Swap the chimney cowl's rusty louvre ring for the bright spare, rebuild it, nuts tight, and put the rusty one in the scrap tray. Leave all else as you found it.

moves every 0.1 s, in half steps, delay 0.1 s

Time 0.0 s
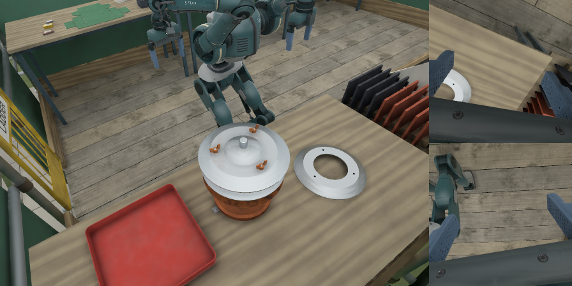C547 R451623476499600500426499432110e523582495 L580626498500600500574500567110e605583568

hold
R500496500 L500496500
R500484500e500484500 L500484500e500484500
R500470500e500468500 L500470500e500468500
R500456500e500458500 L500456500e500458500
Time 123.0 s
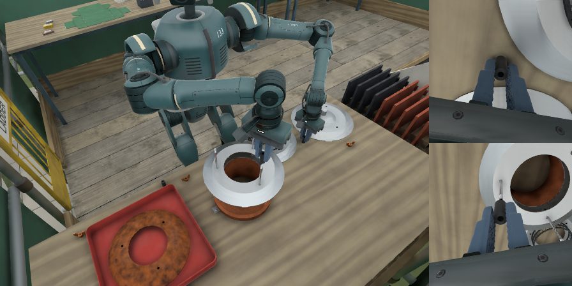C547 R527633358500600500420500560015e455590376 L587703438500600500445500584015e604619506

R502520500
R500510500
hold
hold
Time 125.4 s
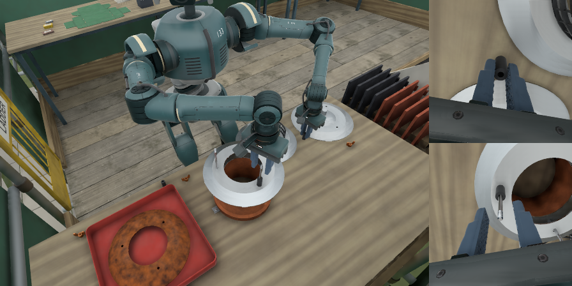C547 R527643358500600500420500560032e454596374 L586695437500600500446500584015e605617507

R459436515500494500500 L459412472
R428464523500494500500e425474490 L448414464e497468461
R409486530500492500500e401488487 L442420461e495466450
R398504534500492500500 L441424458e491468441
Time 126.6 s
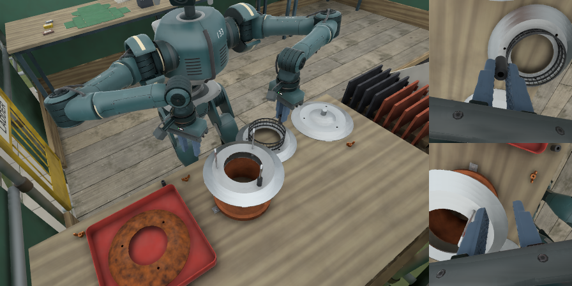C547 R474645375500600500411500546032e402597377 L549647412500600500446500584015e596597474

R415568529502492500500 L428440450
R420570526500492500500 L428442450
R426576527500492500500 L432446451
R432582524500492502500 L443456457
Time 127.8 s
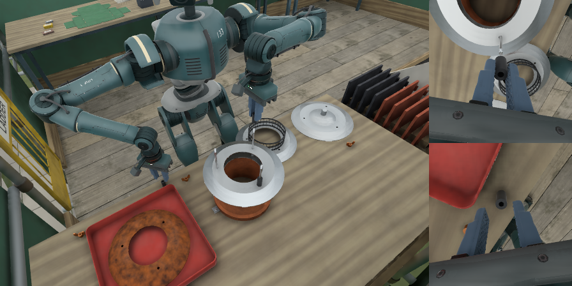C547 R440696387500600500404500529032e371612399 L525629395500600500446500584015e574586452

R500506500500500500500
hold
hold
hold
R500512500 L500512500
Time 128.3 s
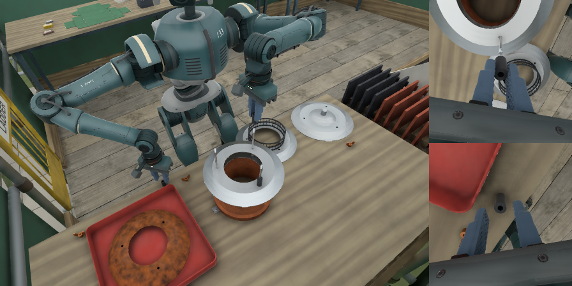C547 R440697387500600500404500529032e372612398 L525629395500600500446500584015e574586452

R500526500 L500524500
R500530500 L500532500
R500524500500500500468 L500530500
R500514500 L500526500
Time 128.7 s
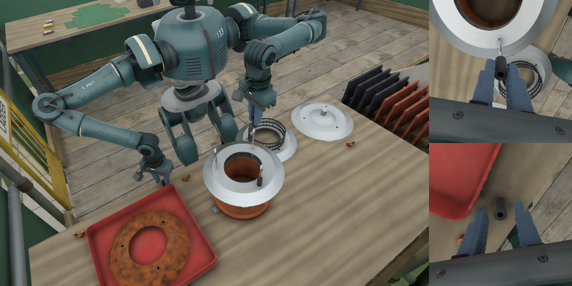C547 R440702387500600500404500529032e373613397 L525634395500600500446500584015e575588451

L502518500
L500510500
hold
L500500500
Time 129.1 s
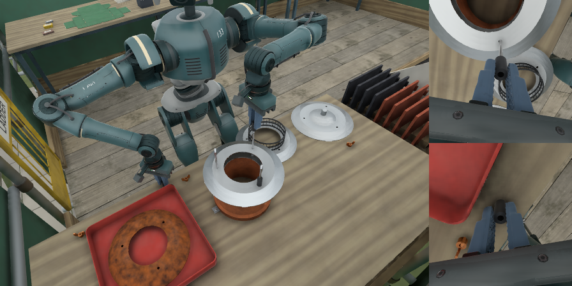C547 R440703387500600500404500529015e373614396 L525638395500600500445500584015e575590451

hold
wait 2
L500514500e500498500
L500530500
L500552500
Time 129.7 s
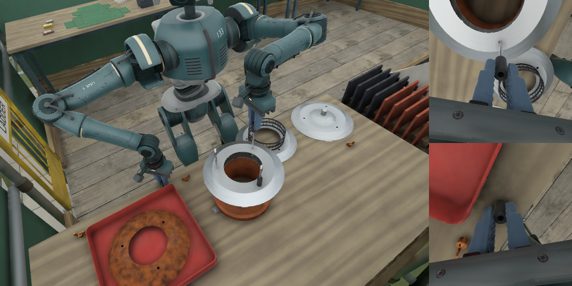C547 R440703387500600500404500529015e373614396 L525640395500600500446500584015e575590451

L500572500
L500580500
L500574500
L500554500
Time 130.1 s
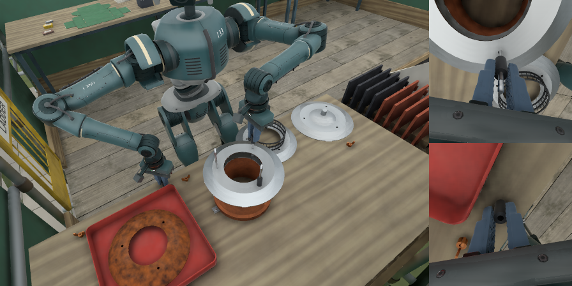C547 R440703387500600500404500529015e373614396 L525654395500600500446500584015e577596451

L500534500500500500517
L500516500
hold
hold
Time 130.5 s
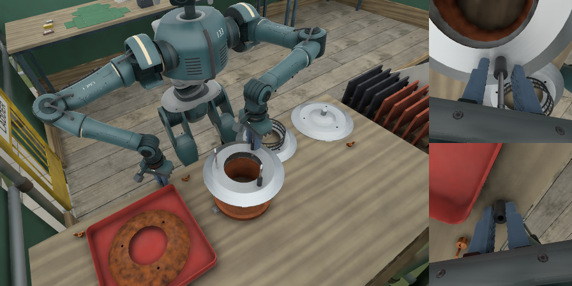C547 R440703387500600500404500529015e373614396 L525661395500600500445500584032e577601450

R500498500 L500498500
R502488500 L500488500
R502472498 L500470500
R506450499 L500442500
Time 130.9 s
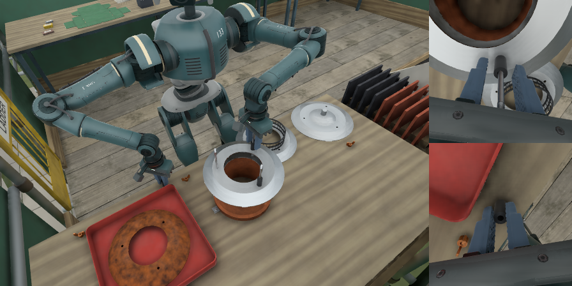C547 R440702387500600500404500529015e373613396 L525659395500600500446500584032e577600450

R514430499 L500420500
R525416495 L500412500
R536410491 L500416502500500500540
R547408489e528484469 L505438515500498500540e496478501
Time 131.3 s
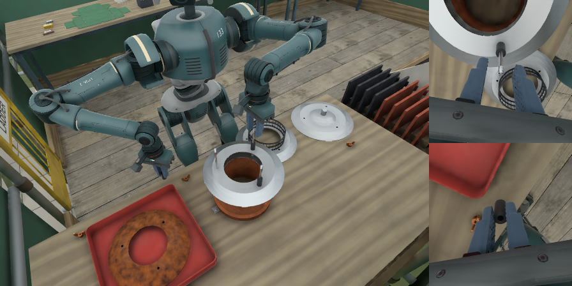C547 R444686386500600500404500529015e372611398 L525643395500600500446500584032e576593451

R553410488 L514468531500494500540e521478526
R558414486 L526504556500492502540e543492543
R561418487 L535528576500490500534
R564420486 L539550587502488500500
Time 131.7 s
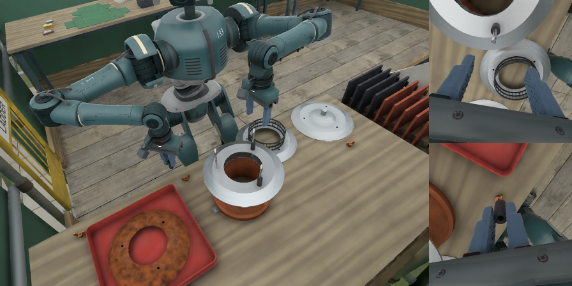C547 R456667384500600500404500529015e379607390 L529638404500600500442500581068e580589456

R566420484 L539560587502486500500
R568422484 L537568582500486500500
R570424485 L536574580500486500500
R570426483 L533578575502486500500
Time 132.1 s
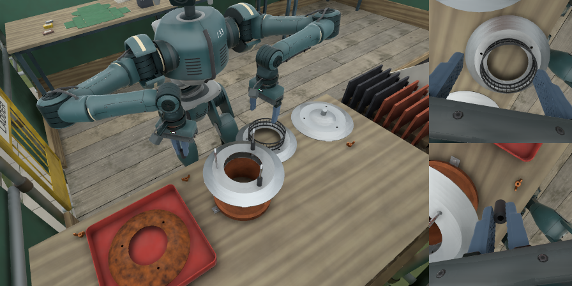C547 R470650380500600500404500529015e393601381 L537651422500600499434501575088e593595470

R573428481 L531584571502486500500
R573432481 L529588562500488500500
R572436483e576458486 L526592558500488500500e521542553
R563450488 L520594545502488500500e515540537
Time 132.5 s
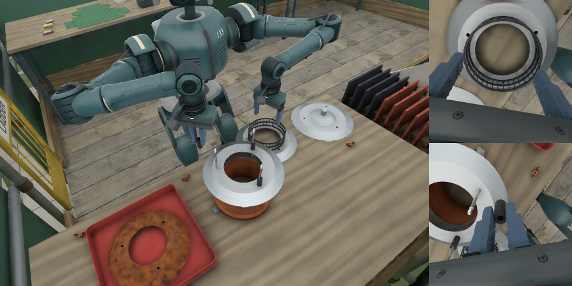C547 R486634377500600500404500529015e409594375 L544670436500600500427500568088e601604484

R549468489 L514590531500488500500e507540526
R528488491 L508572520500492500500
R513500496 L502546509500494500500
R502506498 L500524502
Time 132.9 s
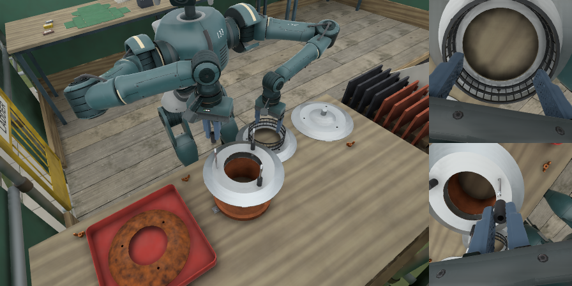C547 R495629375500600500404500529015e420588374 L547687442500600500422500563088e603612490

R500504498
hold
hold
R500512500 L502516500
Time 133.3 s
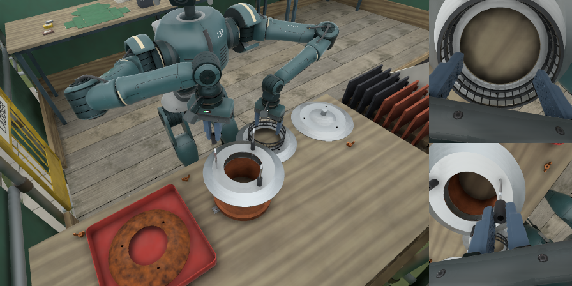C547 R495629375500600500404500529015e421589373 L547689442500600500421500562088e602614490

R500524500 L502536500
R500530500 L502558500
R500530500 L500572500
R500526500 L500564502
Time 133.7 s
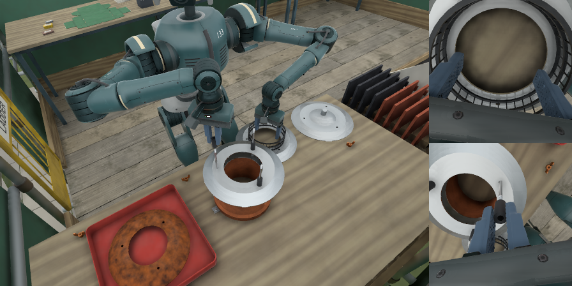C547 R495634375500600500404500529015e420591373 L547698442500600500421500562088e602618489

R500520500 L500544502500500500522
R500512500 L500520500
hold
L500500500
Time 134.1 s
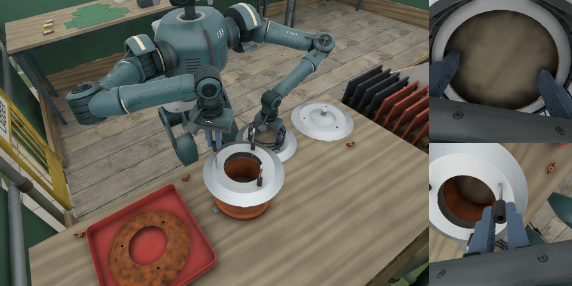C547 R495638375500600500404500529015e420593373 L547706442500600500421500562102e601623488

hold
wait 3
R500512500
R500528500
R500554500
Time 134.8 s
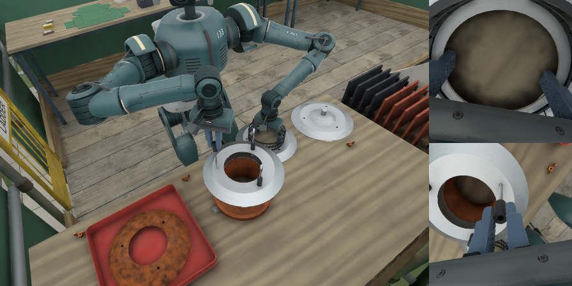C547 R495639375500600500404500529015e420593373 L547706443500600500421500562107e601623488

R500572500e499524496
R500578500
R500572500
R500556502
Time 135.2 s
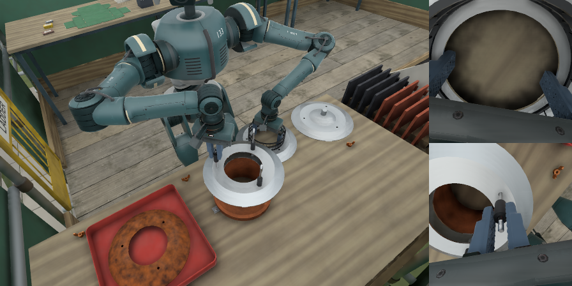C547 R495652375500600500404500529015e419598372 L547706443500600500421500562107e601623488

R500534500500500500517
R500516500
hold
hold
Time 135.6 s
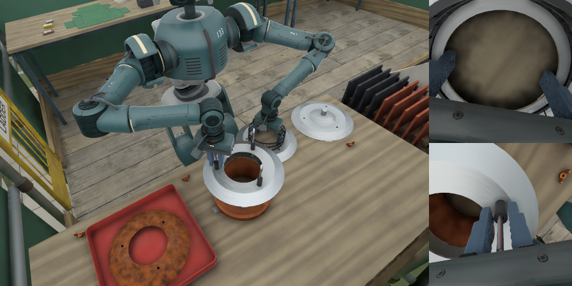C547 R495661375500600500404500529025e419602371 L547706443500600500421500562107e601623488

R500496500 L500498500
R500488500 L500490500
R500474500 L500478500
R500450500 L500460498
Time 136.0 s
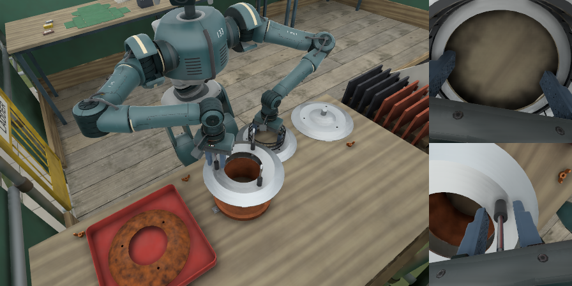C547 R495660375500600500404500529032e419602371 L547705443500600500421500562107e601623488

R498428500 L500444500
R500414500 L500426498e509458508
R498412502 L500414500e507452507
R489426506500504500500 L498400500e505446507
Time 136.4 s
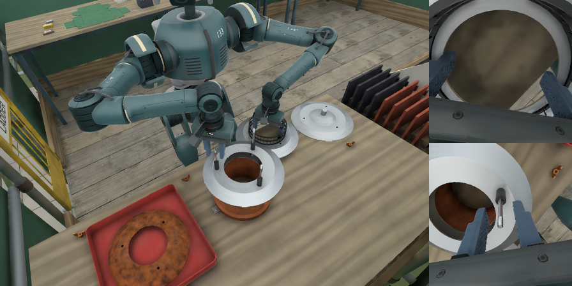C547 R495646375500600500404500529032e419596372 L547694443500600500421500562107e602617490

R475450514500508500500 L498392500
R452486528500512500500 L498390500
R432514538500514500500 L500388498
R425540543500516500500 L499390496
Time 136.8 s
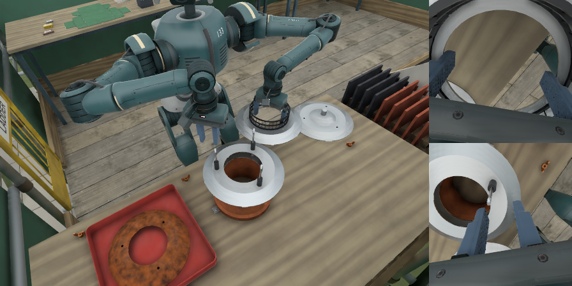C547 R489635378500600500406500534032e415592374 L547672443500600500421500562107e603606492

R427560541500518500500e426524523 L494390489
R436578537502518500500 L488392475e487442481
R443586532502518500500 L481398460e480442464
R452590528502518500500 L474410442e472450444
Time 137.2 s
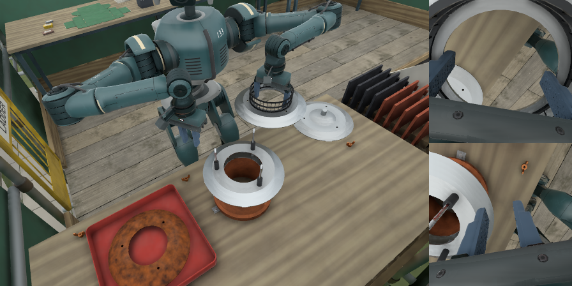C547 R474647386500600500411501546032e399597378 L546649440500600500421500562107e602595491

R459596523500518500500 L467424429e464454432
R468600516500516500500 L461440417
R475602516500516500500 L458454411
R480602510500518500500 L455468406
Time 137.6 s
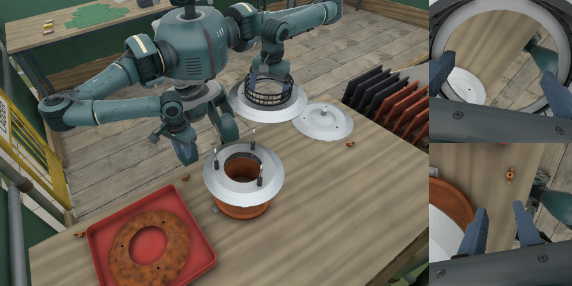C547 R465668391500600500418500557032e391605382 L539633426500600501421500562107e594585477

R484602509500518500500 L453478402
R489598506500516500500 L454490400
R493588503500514500500 L456498400
R498566502500512500500 L455506402
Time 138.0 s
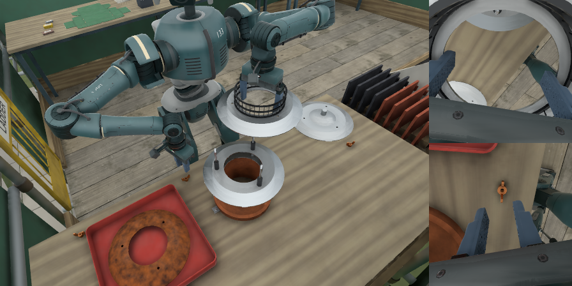C547 R462690393500600500426500567032e390614382 L529628405500600501421500562107e581582459

R498542500500508500500 L457512404
R500520500 L461518415
L467520427
L476520443
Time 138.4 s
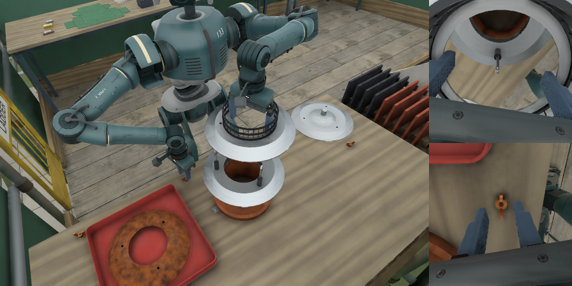C547 R461700393500600500430500571032e392618381 L519630386500600501421499562107e564584445

L483518458
L492516476
L498514489
hold
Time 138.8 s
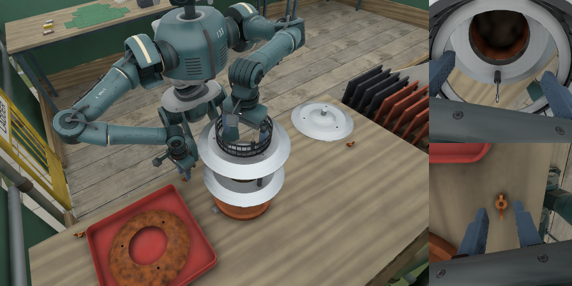C547 R461700393500600500430500571032e392618381 L515635376500600501421499562107e555588440

L500500500
hold
hold
R500518502e505498495 L500508500
R498534502 L500520502
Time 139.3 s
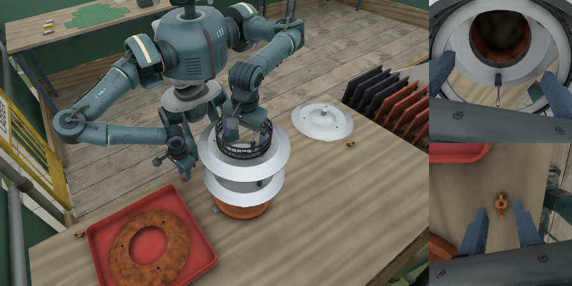C547 R461700393500600500430500571032e392618381 L515636376500600500421500562107e555588440

R498538500 L500532502
R500532502500500500468 L502534500
R500518502 L500528500
R500506500 L500520500
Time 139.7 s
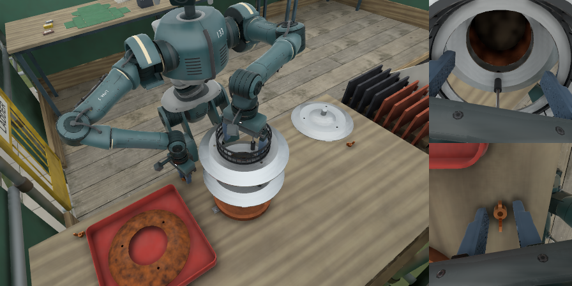C547 R461707394500600500430500571028e394620380 L515642376500600500421500562107e556591439

R500500500 L500508502
hold
L500496500
hold
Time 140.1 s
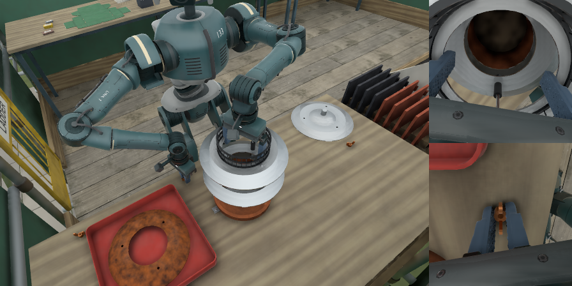C547 R461708394500600500430500571015e394620380 L515645376500600500421500562107e557593439

L500498500
L500506500
L500512500
L500516500
L500516502
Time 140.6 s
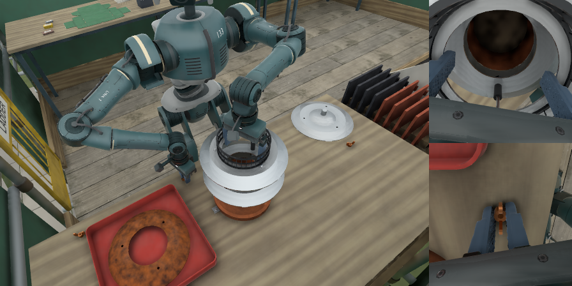C547 R461708394500600500430500571015e394620380 L515647376500600500421500562107e557594439

hold
L500500500
hold
hold
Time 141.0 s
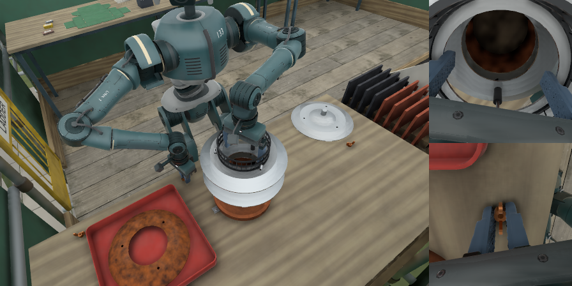C547 R461708394500600500430500571015e394620380 L515649376500600500421500562107e557595439

L500506500
L500520502
L500534502
L500540500
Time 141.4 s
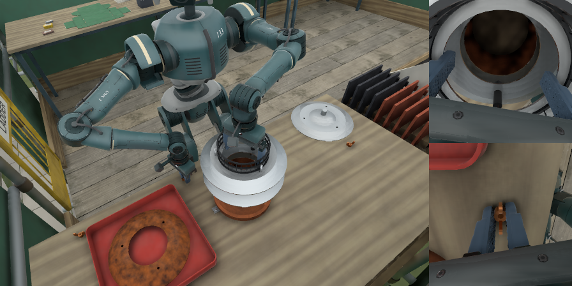C547 R461708394500600500430500571015e394620380 L515652376500600500421500562107e557596439

L500536500
L500524500
L500510502
hold
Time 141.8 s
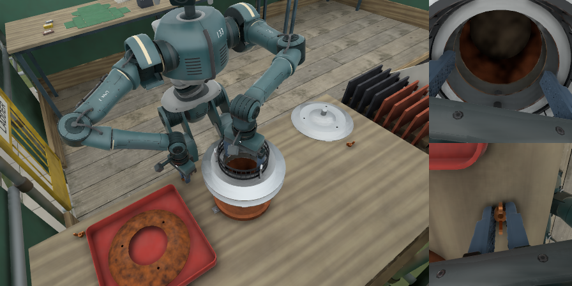C547 R461708394500600500430500571015e394620380 L515660376500600500421500562107e558600438

L500500500500500500490
L500500500500500500490
L500500500500500500490
L500500500500500500491
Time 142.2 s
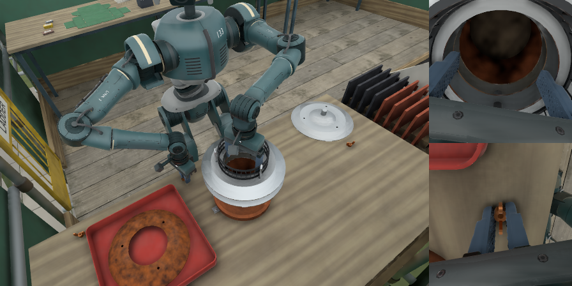C547 R461708394500600500430500571015e395620380 L515659376500600500421500562097e558600438

hold
hold
L500498500
L500486500
L500470500
